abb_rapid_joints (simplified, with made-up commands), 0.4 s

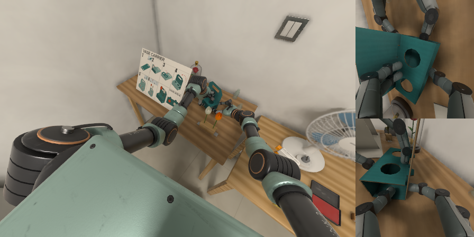R joints 50 -12 20 63 -37 -9, 745 57 25, 56 70 -44, 82 -53 20, 51, tips 0 -50 146, 12 -6 136, -12 43 147. L joints 41 -5 61 8 -73 -23, 726 138 50, 47 -22 -86, -78 37 -52, 53, tips 0 37 145, 12 -33 147, -12 -33 147. Torso joints 686. Base. Head 29 54. Camera 116 35 638, 52 28 -81, 48 -88 0
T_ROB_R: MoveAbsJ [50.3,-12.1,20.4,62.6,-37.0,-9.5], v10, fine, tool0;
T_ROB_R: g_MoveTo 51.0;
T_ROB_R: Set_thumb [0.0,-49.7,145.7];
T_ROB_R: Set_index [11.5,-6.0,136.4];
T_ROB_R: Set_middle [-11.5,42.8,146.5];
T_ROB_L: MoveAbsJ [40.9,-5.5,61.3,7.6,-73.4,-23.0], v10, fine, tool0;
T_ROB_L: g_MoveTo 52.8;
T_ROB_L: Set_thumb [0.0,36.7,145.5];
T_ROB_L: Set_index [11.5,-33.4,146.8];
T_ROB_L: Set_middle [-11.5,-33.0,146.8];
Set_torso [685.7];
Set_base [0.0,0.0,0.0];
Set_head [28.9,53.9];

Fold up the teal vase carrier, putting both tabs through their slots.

T_ROB_R: MoveAbsJ [50.8,-12.3,17.6,63.9,-35.7,-12.5], v30, fine, tool0;
T_ROB_R: g_MoveTo 54.7;
T_ROB_R: Set_thumb [0.0,-58.7,145.0];
T_ROB_R: Set_index [11.5,-15.9,126.4];
T_ROB_R: Set_middle [-11.5,43.1,146.5];
T_ROB_L: MoveAbsJ [41.5,-5.5,60.0,7.9,-72.6,-23.0], v20, fine, tool0;
T_ROB_L: g_MoveTo 36.0;
T_ROB_L: Set_thumb [0.0,30.1,144.6];
T_ROB_L: Set_index [11.5,-28.4,145.8];
T_ROB_L: Set_middle [-11.5,-28.0,145.8];
